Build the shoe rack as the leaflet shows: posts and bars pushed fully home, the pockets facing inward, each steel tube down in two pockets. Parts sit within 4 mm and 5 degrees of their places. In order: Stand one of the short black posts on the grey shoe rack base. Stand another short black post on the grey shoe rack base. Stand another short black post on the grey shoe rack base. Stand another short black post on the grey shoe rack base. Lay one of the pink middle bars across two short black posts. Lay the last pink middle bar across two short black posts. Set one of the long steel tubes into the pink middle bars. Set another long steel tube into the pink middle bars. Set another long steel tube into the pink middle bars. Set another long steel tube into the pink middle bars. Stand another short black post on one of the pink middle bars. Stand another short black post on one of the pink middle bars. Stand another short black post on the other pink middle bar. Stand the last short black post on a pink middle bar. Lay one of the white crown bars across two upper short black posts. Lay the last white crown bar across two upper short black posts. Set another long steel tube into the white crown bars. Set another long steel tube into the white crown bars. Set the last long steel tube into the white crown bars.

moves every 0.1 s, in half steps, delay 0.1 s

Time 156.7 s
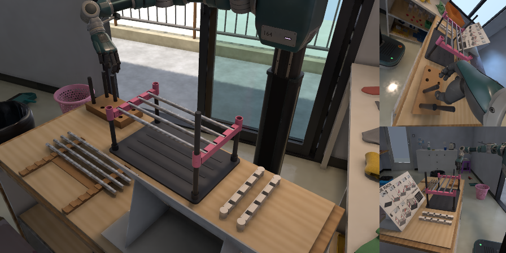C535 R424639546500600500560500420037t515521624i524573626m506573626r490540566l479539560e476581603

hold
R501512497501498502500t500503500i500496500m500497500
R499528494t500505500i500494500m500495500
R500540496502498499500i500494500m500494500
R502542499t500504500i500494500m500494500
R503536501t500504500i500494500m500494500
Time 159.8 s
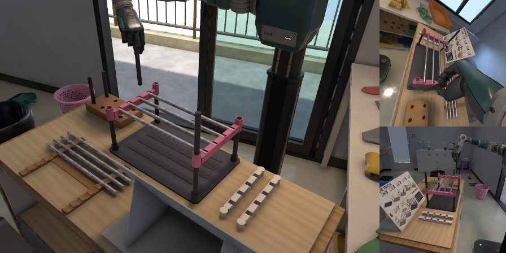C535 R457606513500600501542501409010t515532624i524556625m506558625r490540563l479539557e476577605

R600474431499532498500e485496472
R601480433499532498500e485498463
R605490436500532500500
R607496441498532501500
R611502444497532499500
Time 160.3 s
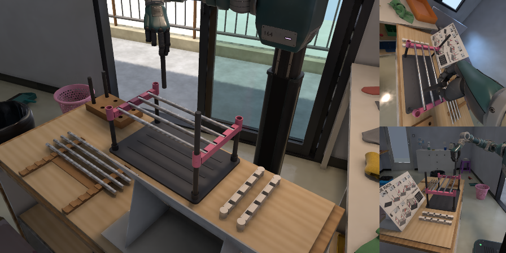C535 R481600495499600501516501401010t515532624i524556625m506558625r490540563l479539557e472576595

R610506446499532498500
R610508448500532500500
R610508448500532500500e486490381
R611508446500532500500
R609506445500530500500
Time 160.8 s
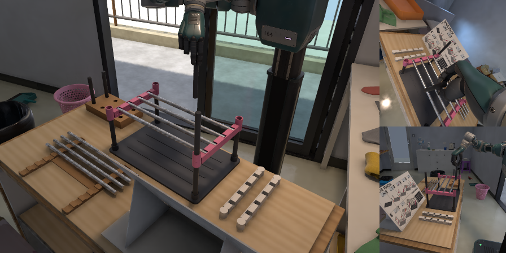C535 R509602481499600500488500401010t515532624i524556625m506558625r490540563l479539557e467575571

R605502442500528500500
R595500442498526501500
R575498452498520501500
R552498465500514500500
R530496479499508498500
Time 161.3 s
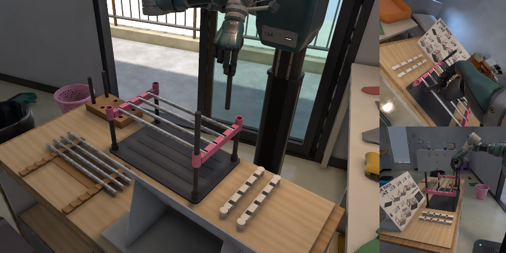C535 R533603466499600500466499406010t515532624i524556625m506558625r490540563l479539557e473571534

R516498488499504498500
R508498494500502500500
R505500497
R504500500
hold
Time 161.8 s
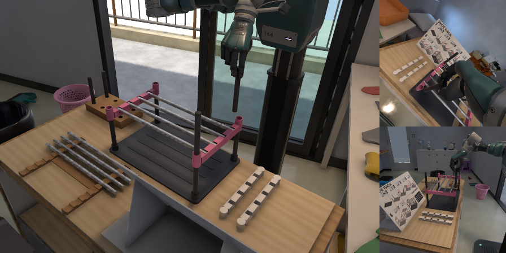C535 R536602463499600500462499408010t515532624i524556625m506558625r490540563l479539557e477570528

hold
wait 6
R515502489e507494488
R525506477
R525510477
R516512488
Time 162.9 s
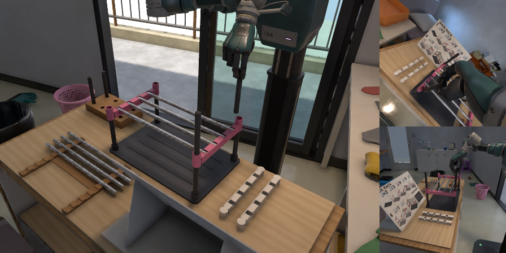C535 R538603461499600500462499408010t515532624i524556625m506558625r490540563l479539557e478570525

R507512497
R503512501
R503514501
R504516500
R505520497
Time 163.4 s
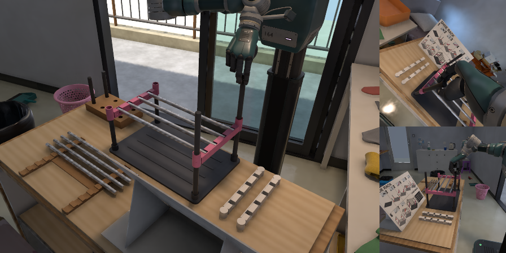C535 R540606459499600500462499408010t515532624i524556625m506558625r490540563l479539557e479572523

R505522497
R504518498
R504512500
hold
hold
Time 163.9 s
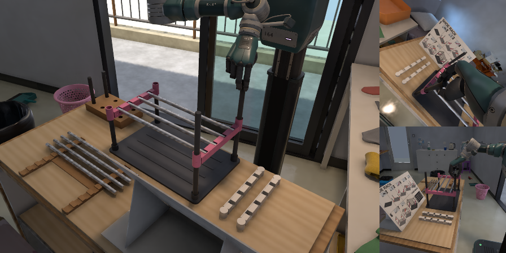C535 R540611458499600500462499408010t515532624i524556625m506558625r490540563l479539557e479574523

hold
Rt500501500i500499500
Rt500501500i500499500m500499500
Rt500499500i500501500m500501500
Rt500498500i500502500m500502500
Rt500497500i500503500m500503500
Rt500497500i500503500m500503500
Rt500492500i500512500m500510500r500500501l500500501
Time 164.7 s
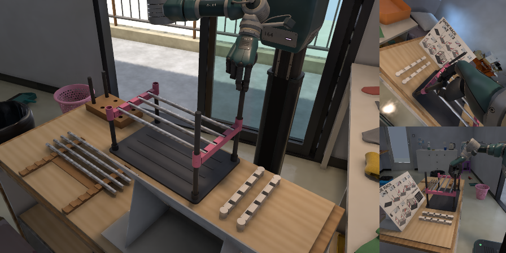C535 R540611458499600500462499408014t515529624i524558625m506560625r490540563l479539557e479575523

Rt500491500i500514500m500512500r500500502l500500502
Rt500494500r500500502
Rt500498500r500500502l500500502
hold
hold
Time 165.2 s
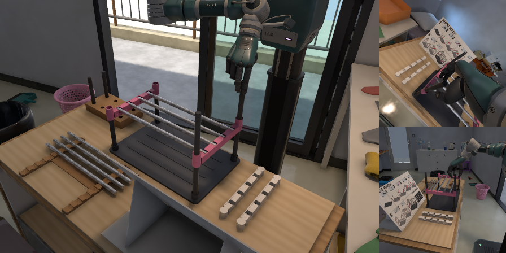C535 R540611458499600500462499408037t515521624i524573625m506573625r490540566l478539559e479575523

R503488501
R503466501
R496452502
R488454503500498500500
R464468508500494500500
R432484516500492500500e462500575
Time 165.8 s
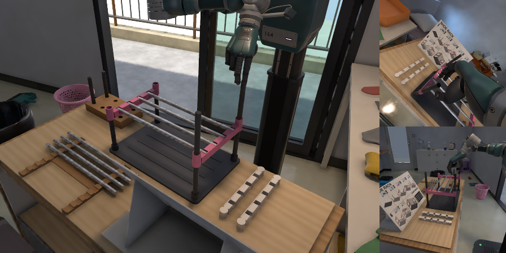C535 R539603459499600500462499408037t515521624i524573625m506573625r490540566l478539560e479571524

R407498524500492500500e454512601
R396508529500494500500e459520610
R396516529500494500500e468526610
R398520528500494500500e475522611
R399526530500494500500
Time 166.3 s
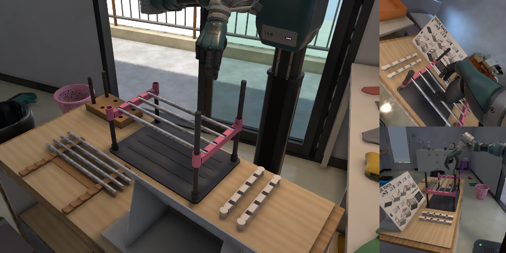C535 R516603465499600500468500405037t515521624i524573625m506573625r490540566l478539560e469573547

R398528532498494501500
R399532534498494501500
R401532538500494500500
R401534540500496500500
R402534541500496500500
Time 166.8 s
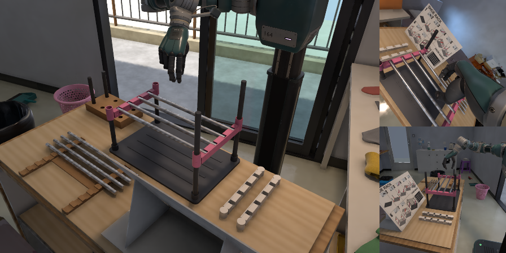C535 R490611473500600500473500404037t515521624i524573625m506573625r490540566l478539560e467579573

R406536544500494500500
R407534546500494500500e514496568
R407534550498494501500
R408532554499496503500
R411532559501496502500
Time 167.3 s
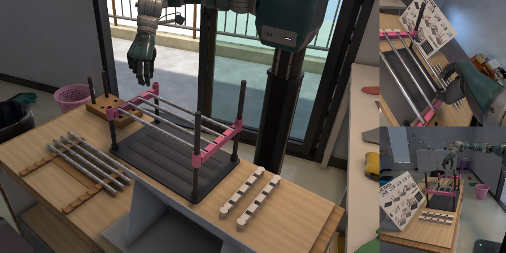C535 R465620485500600500478500402037t515521624i524573625m506573625r490540566l478539560e471580591

R412528561500494500500
R413526565500494500500
R415524568500496500500
R416524570500496500500
R417522572501496502500
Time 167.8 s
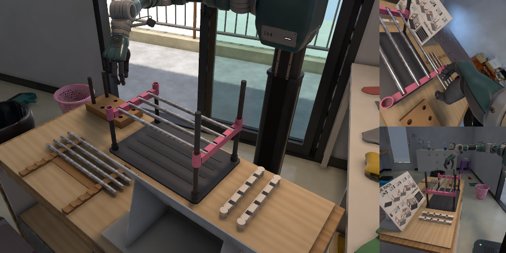C535 R442627501500600500483500402037t515521624i524573625m506573625r490540566l478539560e474580601

R420522575501496502500
R421520577501496502500
R424522578
R425522579
R426522579
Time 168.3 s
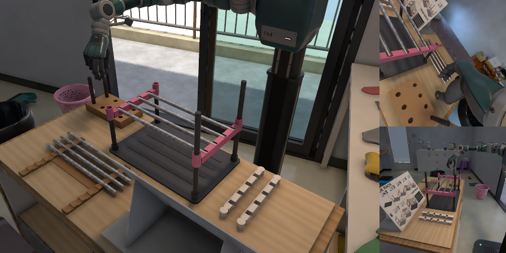C535 R420633521500600500486500401037t515521624i524573625m506573625r490540566l478539560e476580605

R430522577e493502486
R443522567e491504480
R458514551
R476510533
R486504518
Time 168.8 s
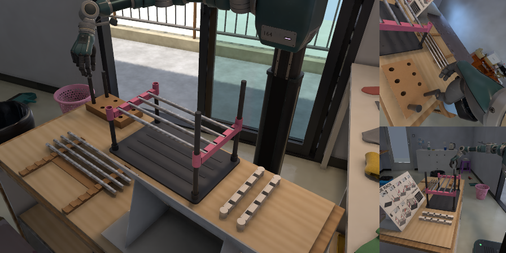C535 R404639538500600500486500401037t515521624i524573625m506573625r490540566l478539560e475581602

R495500509
hold
hold
hold
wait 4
R502496499
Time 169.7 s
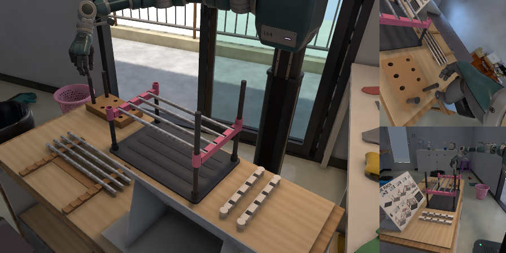C535 R401640541500600500486500401037t515521624i524573625m506573625r490540566l478539560e475582601

hold
hold
hold
R505512496t500506500i500495500m500495500
R504526494
R504538494499498498500t500505500i500495500m500495500
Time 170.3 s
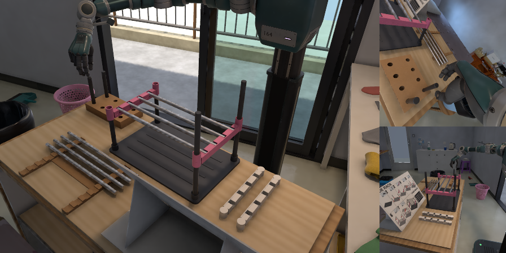C535 R401640541500600500486500401034t515522624i524571625m506571625r490540566l478539560e474582601

R504542498t500504500i500495500m500495500
R504536500t500504500i500495500m500495500
R505526502t500504500i500495500m500495500
Rt500504500i500495500m500495500
R504502500t500504500i500495500m500495500
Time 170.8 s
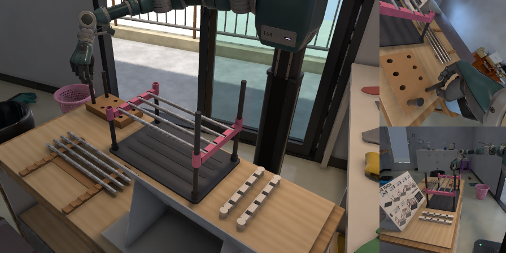C535 R401650540501600500487500401018t515530624i524563625m506563625r490540566l478539560e474585598

Rt500504500i500494500m500495500
Rt500504500i500494500m500495500
Rt500499500i500494500m500500499
Rt500504499i499499499m500499499r500500499l501500499
Rr500500498l501500498
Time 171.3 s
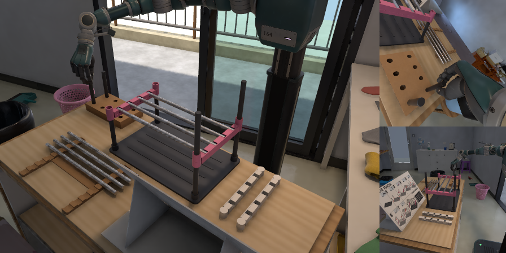C535 R401650540501600500487500401010t515532625i524556626m506557626r490540566l478539560e474585598

R504496500
R504478500t501504499r500501498l500500498
R504460498
R506448495
R512446483
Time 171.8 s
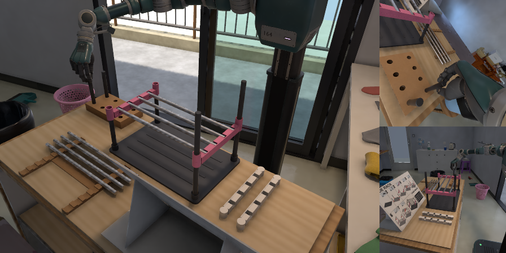C535 R401646540501600500487500401010t515533625i524558626m506558625r490541563l479539557e474584599

R524442458500502500500
R538442431
R548442414500506500500
R550440408500508500500
R552438407498510501500
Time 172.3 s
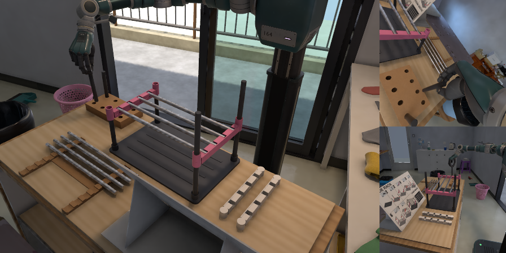C535 R407633528501600500485500401010t515533625i524558626m506558625r490541563l479539557e474581600

R552440407498512501500e488488475
R552440409498514501500
R552440409500516500500
R555442410500518500500
R554442408500518500500
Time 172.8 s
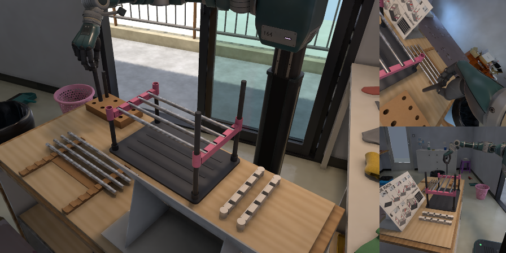C535 R419618504500600499474500404010t515533625i524558626m506558625r490541563l479539557e472578594

R553442411500514500500
R551444415500512500500
R541454432e489484448
R531466452500504500500e493484461
R519478474
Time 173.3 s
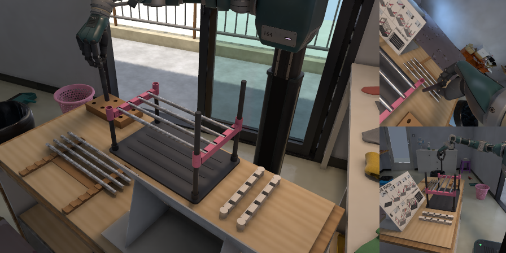C535 R431604482500600500462500407010t515533625i524558626m506558625r490541563l479539557e468576580

R511488486498502501500
R506494495
Rt500503499m500497499r500500499
hold
hold
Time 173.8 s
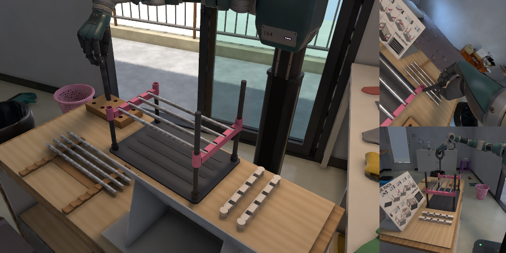C535 R433601478500600499461499408010t515533624i524558626m506558625r490541563l479539557e468574577

hold
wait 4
R506506484
R508512470
R508516470
R506514484
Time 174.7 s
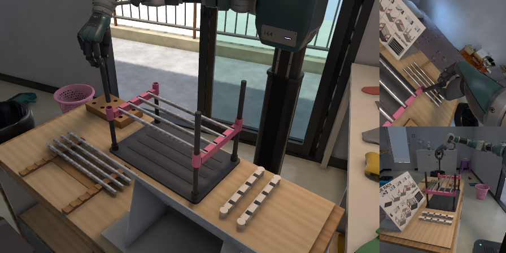C535 R434603475500600499461499408010t515533624i524557626m506557625r490541562l479539557e467575574

R505512496
R504510500
R504512500
R506516499
R511520499
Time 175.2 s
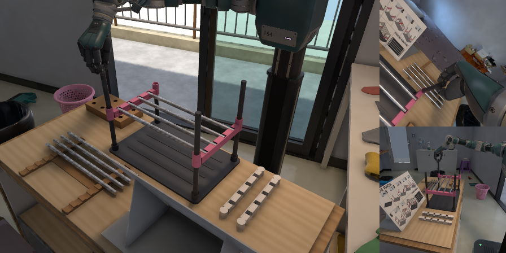C535 R434606473500600499461499408010t515533624i524557626m506557625r490541562l479539557e467576573

R511520499
R509514500
R507510501
hold
hold
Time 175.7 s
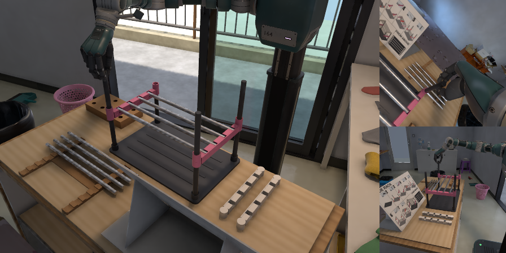C535 R435611473500600499461499408010t515533624i524557626m506557625r490541562l479539557e467577574

hold
R503502501502500499500t499502500m500499500
Rt500501500i500499500
Rt500499500i500501500m500501500
Ri500502500
Rt500498500i500503500m500502500
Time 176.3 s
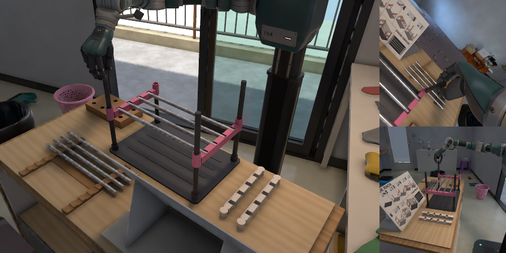C535 R435611473500600499461499408011t515532625i524557626m506558625r490541562l479539557e467577573

Rt500497500i500503500m500503500
Rt500495500i500507500m500507500r500500501
Rt500490500i500512500m500512500r500500502l500500502
Rt500492500i500511500m500511500
Rr500500502
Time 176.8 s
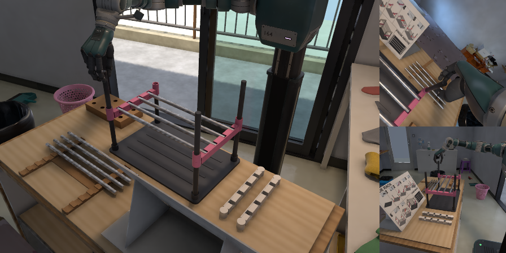C535 R436611473500600500461500408026t515525625i524566626m506566625r490541563l479539557e467577573

Rt500499500l500500501
Rr500499501
R502494499
R502476499r500500501
R503454501
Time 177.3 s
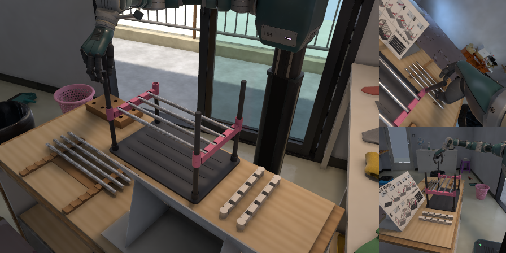C535 R435611473500600500461500408037t515521625i524573626m506573625r490540566l478539559e467577573

R499446503500494500500
R492450511500486500500
R471464531500476500500
R453476555500468500500
R450498581500466500500e501500535
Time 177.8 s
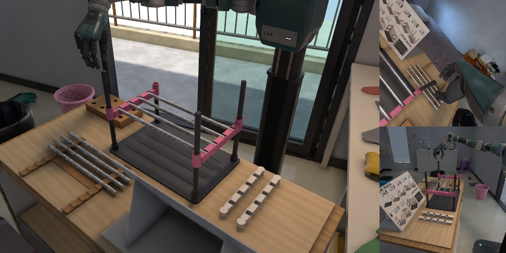C535 R431600477500600500472500404037t515521625i524573626m506573625r490540566l478539559e467575572

R460518594500466500500e506506550
R472534601501470502500
R481544602501472502500
R488550601500474500500
R491556599500476500500
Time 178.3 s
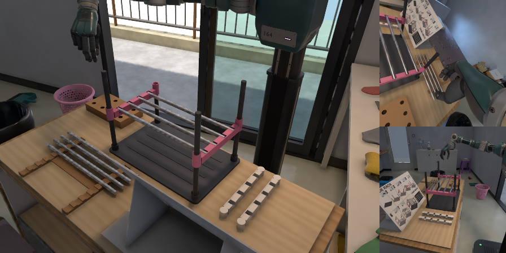C535 R422607501500600500500500400037t515521625i524573625m506573625r490540566l478539559e469577585

R492558596500478500500
R491560595500478500500
R489560594502476499500
R486562593502476499500
R482562593502476499500
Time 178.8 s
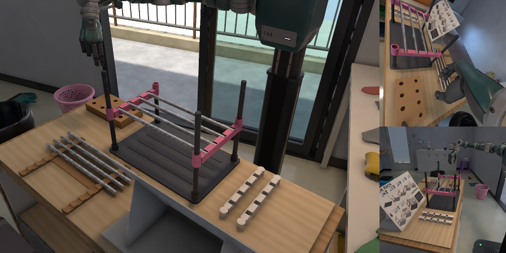C535 R419622526500600500520500402037t515521625i524573625m506573625r490540566l478539559e474579599

R477560592500476500500
R476554591500478500500
R479548587501484502500
R488536569
R496524553
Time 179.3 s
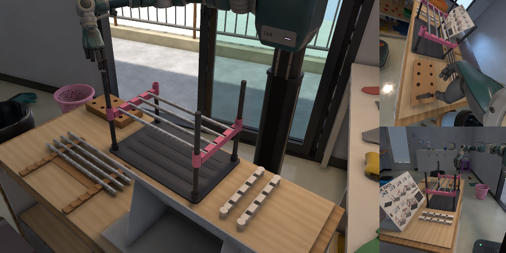C535 R413637548500600500537500407037t515521625i524573625m506573625r490540566l478539559e475582601

R504512531
R504506518
hold
hold
hold
R519492489
